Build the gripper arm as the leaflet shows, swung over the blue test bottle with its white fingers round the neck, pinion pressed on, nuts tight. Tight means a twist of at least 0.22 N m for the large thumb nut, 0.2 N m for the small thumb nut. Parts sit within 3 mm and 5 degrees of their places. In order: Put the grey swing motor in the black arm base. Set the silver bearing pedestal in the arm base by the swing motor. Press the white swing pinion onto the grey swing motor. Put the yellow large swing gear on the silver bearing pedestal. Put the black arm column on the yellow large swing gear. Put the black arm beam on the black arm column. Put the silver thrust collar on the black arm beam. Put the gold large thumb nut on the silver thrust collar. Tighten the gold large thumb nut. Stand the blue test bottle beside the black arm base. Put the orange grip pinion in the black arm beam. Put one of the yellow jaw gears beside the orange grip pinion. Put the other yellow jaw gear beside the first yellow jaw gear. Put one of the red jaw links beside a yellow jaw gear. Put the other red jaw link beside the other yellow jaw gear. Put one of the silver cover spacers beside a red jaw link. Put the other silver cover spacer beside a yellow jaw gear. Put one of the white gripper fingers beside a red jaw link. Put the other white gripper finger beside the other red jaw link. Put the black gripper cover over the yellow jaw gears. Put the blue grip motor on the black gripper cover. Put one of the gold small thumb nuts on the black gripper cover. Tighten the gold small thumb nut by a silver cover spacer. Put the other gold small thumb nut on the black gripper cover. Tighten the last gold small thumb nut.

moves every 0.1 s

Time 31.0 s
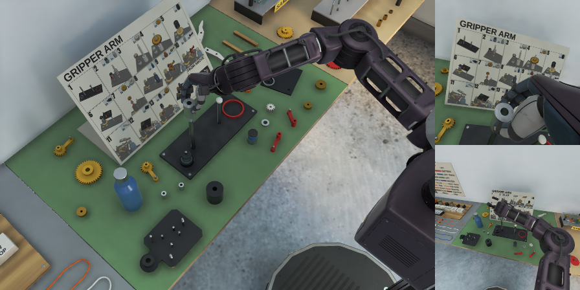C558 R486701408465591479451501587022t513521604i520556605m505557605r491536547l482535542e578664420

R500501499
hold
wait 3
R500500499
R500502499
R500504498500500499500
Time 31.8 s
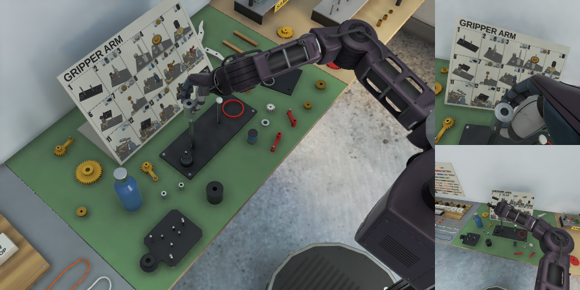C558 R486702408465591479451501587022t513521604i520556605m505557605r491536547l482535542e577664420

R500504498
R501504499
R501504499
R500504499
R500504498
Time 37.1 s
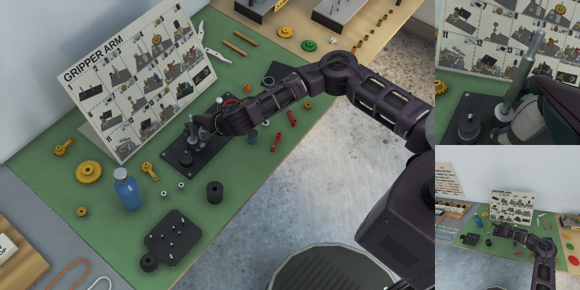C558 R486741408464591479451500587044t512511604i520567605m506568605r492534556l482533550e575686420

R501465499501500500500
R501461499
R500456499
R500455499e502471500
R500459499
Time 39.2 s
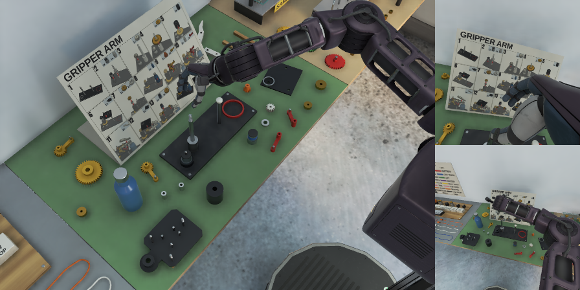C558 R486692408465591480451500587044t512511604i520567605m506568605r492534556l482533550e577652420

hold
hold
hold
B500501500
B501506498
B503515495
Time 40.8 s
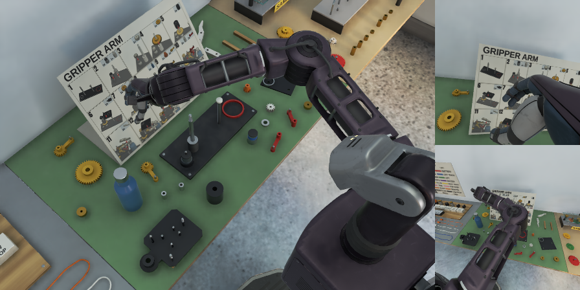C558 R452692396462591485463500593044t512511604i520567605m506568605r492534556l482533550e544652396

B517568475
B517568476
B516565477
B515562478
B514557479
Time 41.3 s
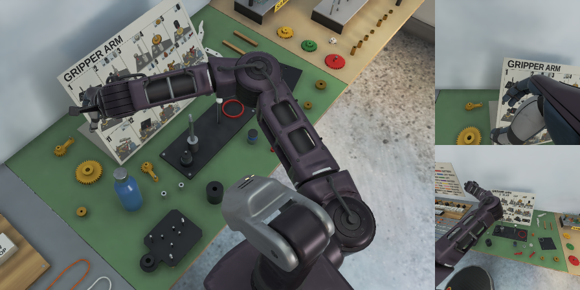C558 R428692391461591488471500596044t512511604i520567605m506568605r492534556l482533550e520652383

B512551481
B511544484
B509538486
B507529489
B505522492
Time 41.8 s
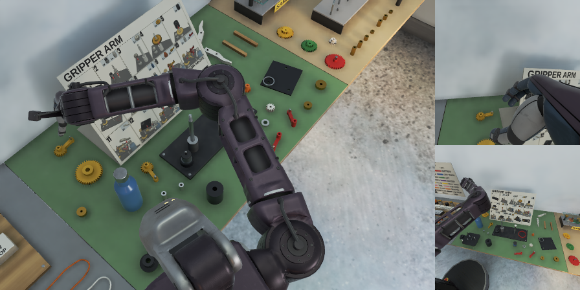C558 R412692389461591491477500597044t512511604i520567605m506568605r492534556l482533550e504652376

B503512496
hold
R502499500
hold
hold
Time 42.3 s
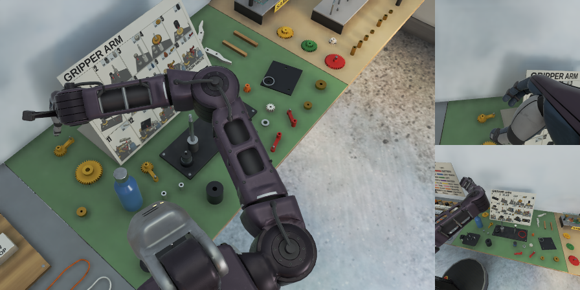C558 R411692389460591491477500597044t512511604i520567605m506568605r492534556l482533550e502652375

hold
R509503508500499499500t500502500i500499500m500499500
R520506518501498498500t501507500i500497500m500496500r500500499l500500499
R528508527501497497500t500503500m500497500r500499500l501500500
R532510532501496496500t500508499i500496500m500496499r500500499l500500499
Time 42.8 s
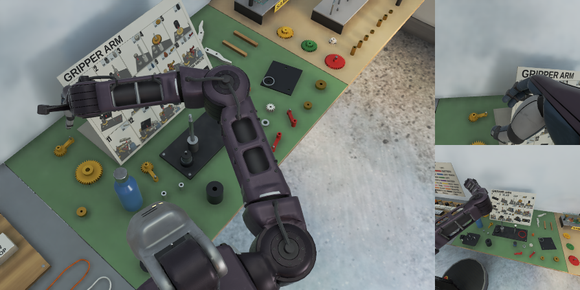C558 R418694396463592491475500597037t513515604i520565605m506565605r492534555l482533550e508653377

R535512535501495495500t500499500i500499500m499500500r500500501l500500501e532503507
R537513537502495494500t500498500
R538512536503494494500i500501500m500501500
R539512535503493493500
R541512533503493493500
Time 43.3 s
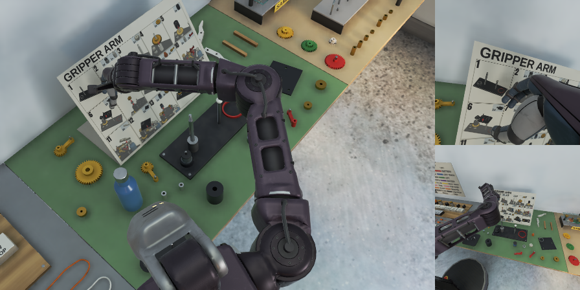C558 R438702415474596491464500593037t513514604i520564605m505565605r492534556l482533551e524657380

R543513530503493493500
R546514526503493492500e530504499
R547513522504492492500e530502498
R548512520504492492500e530504497
R548513520504492492500e528504496
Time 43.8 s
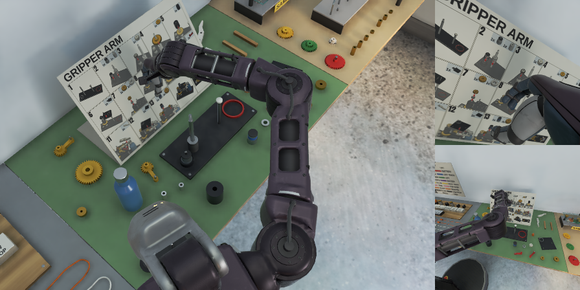C558 R463709430489599494452500587037t513514604i520564605m505565605r492534556l482533551e539660380

R549514520505492492500
R549514519505492493500
R549514518505492493500
R549513516505492493500
R550513513505492493500
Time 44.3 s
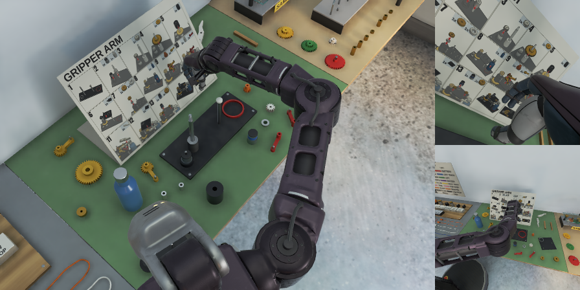C558 R490717440502600502439500579037t513514604i520564605m505565605r492534556l482533551e553664377

R552512509506492494500
R553513504506493494500e530504488
R554513501505493494500e530502485
R552512500505494495500
R553513500505494495500
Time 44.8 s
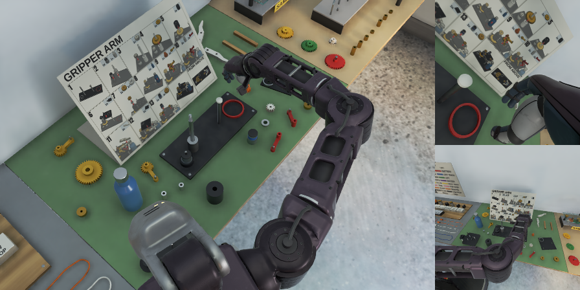C558 R519724444512598513429499570037t513514604i520564605m505565605r492534556l482533551e569666370

R553515499504495496500
R549517499503496496500
R537522499503496497500
R524526499502497498500
R512525499
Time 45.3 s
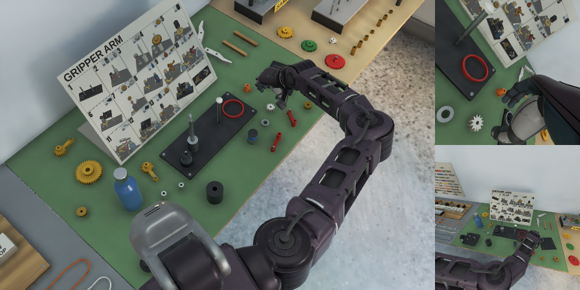C558 R542735444516597519424500565037t513514604i520564605m505565605r492534556l482533551e577671363

R503521499
R499512499
R499504499
hold
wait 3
R498499499
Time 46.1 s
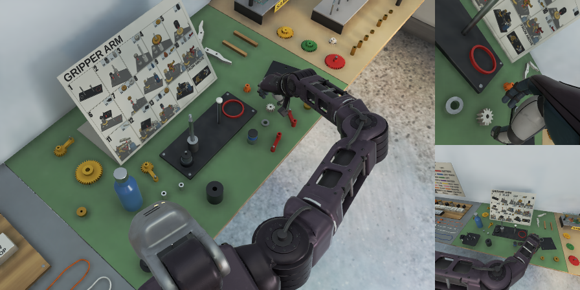C558 R543741444516597519424500564037t513514604i520564605m505565605r492534556l482533551e576673364

hold
hold
hold
R500507498
R500515497
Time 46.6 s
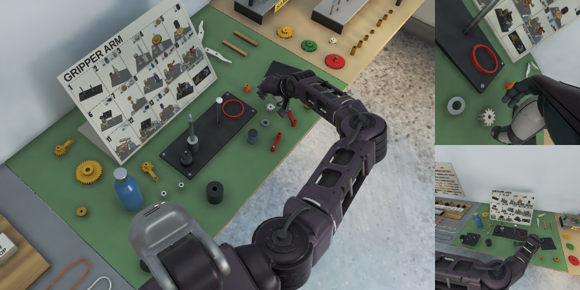C558 R543744444516597519423500564037t513514604i520564605m505565605r492534556l482533551e575674364

R500518498
R500517498
R499513498
R499509499
R499504499
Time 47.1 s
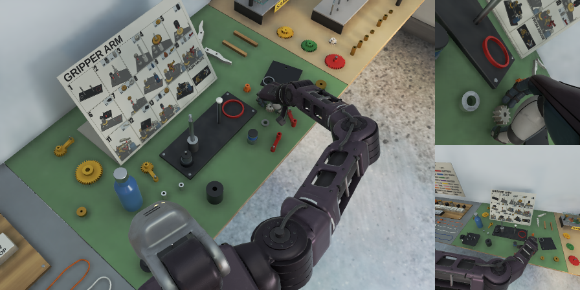C558 R543751444516597519424500564037t513514604i520564605m505565605r492534556l482533551e573678365

hold
hold
Rt500505500i500496500m500496500
hold
Rt500505500i500495500m500496500
Rt500504500i500495500m500496500
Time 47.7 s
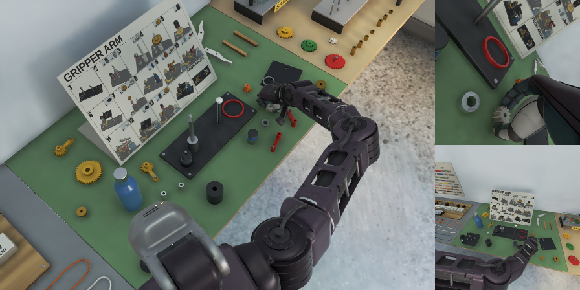C558 R543751443516597520424500564029t513519604i519561605m505560605r492534556l482533551e573678365

Rt500504500i501495500m500496500
Rt500504500i501495500m500496500
Rt500504500i500495500m500496500
Rt500499500i500494500m500498500
R500501499500500499500t500501500i500498500m500499500r500500499
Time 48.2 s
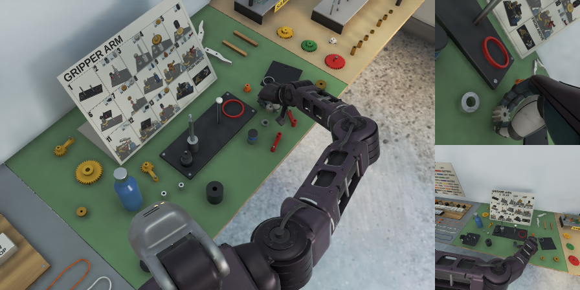C558 R543751444516597520424500564023t513520605i520556606m505556605r492534556l482533551e573678365

Rt500509498i499496499m500497499l501500499
Rt501517496i499494498m500494498r500500497l501500498
Rt502519494i499492497m500492497
Rl501500498
R500498499i498490497m499490496r500500498l501500498
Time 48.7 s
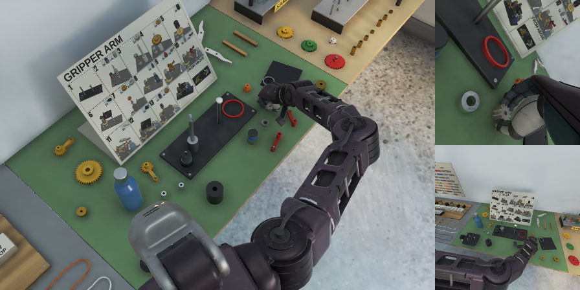C558 R543751444517597520424500564018t513525604i521556605m505556605r492534553l483533548e573678365

R500487498r500500498
R499473499t501513496i498491498m500492497r500500498l500500498e508483496
R499461499t501511497i499493498m501494498r500500498l500500498
R499454499r500500498l500500498
R499448499r500500498l500500498
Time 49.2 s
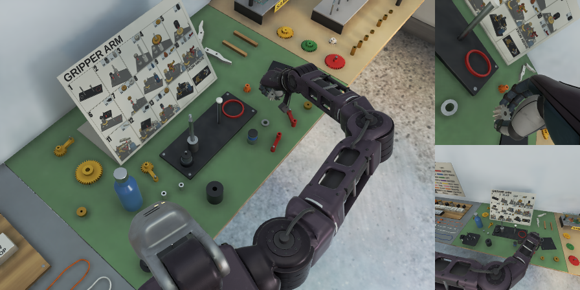C558 R543733444517597520424500565018t513524604i520555605m505555605r492534550l482533545e577670363

R499446498t501514496i499493498r500500498
R498445498t501516495i498492498m500493497r500501498l500501499
R494447496500499500500t501517495i498491498m500492497l500501499
R485453488500498500500
R474462479500497500500r500501499l500501499
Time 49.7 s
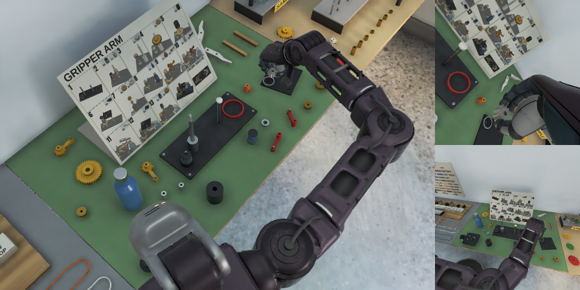C558 R539707440516596521422500563018t513524604i520555605m505555605r492534548l482534543e582664360

R465476472500497500500
R459490468499497501500
R457498467499497501500e498496500
R456500466499497500500r499501499l500501500
R455499465500496500500
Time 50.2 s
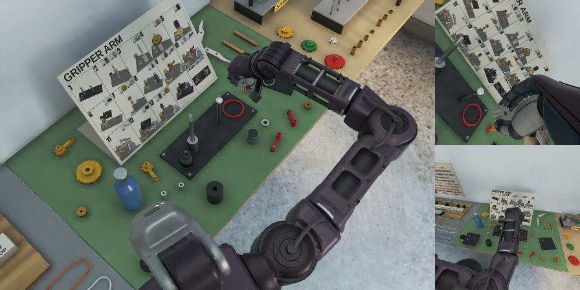C558 R517702423515597521419500559018t513524604i520555606m505555605r492536547l482535543e582662359

R457500466500496501500
R456500465499496501500
R457500466499497500500
R457500467500497500500
R458503467500497501500e478494515
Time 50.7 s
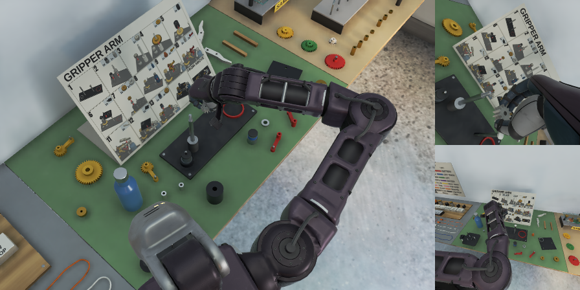C558 R494702406513597522416499554018t513524604i520555606m505555605r491536547l481536543e574661366

R461514469499497501500
R466525473499497500500
R477538481
R489546490500499500500t502514496m500493498
R497545496t502511497i499493498m500494498
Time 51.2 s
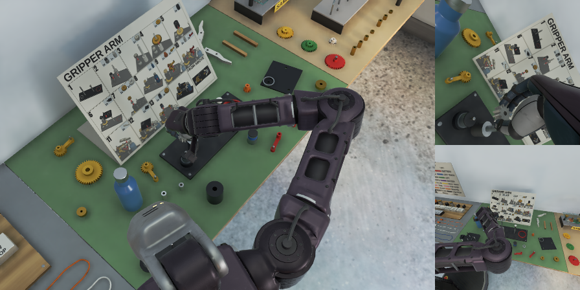C558 R481720396513597522414500551018t513524604i520555606m505555605r491536547l481536543e563665373

R499539498t502513496i498492497m500493497
R500530499t502515495i498491497m500492497
R500522499t501512497i498493498m500494498
R500512499m500495498
hold
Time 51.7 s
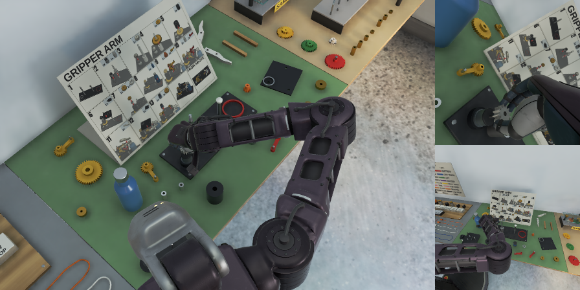C558 R481733396512597522414500551018t513524604i520555605m505555605r491536547l481536543e561672373

hold
hold
R500499500497500502500e504495499
R500500501493500504500
R500502501494500503500
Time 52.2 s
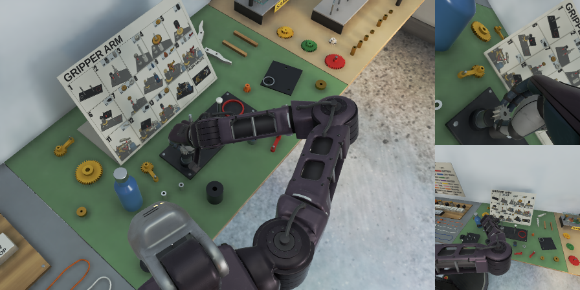C558 R481733396509598516414500551018t513524604i520555605m505555605r491536547l481536543e562671373

R500502500497500502500
hold
R500500499499500500500
hold
hold
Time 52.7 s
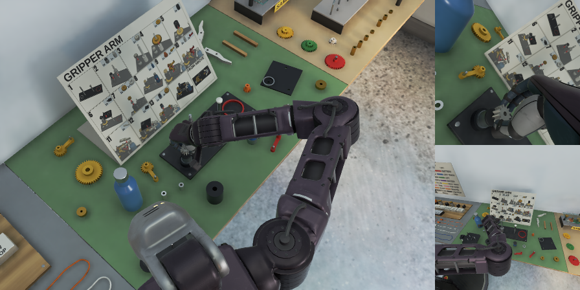C558 R481734396508599513414500551018t513524604i520555605m505555605r491536547l481536543e563671373

R499500499
R499501499
hold
R500501499
R500501499
R500502499
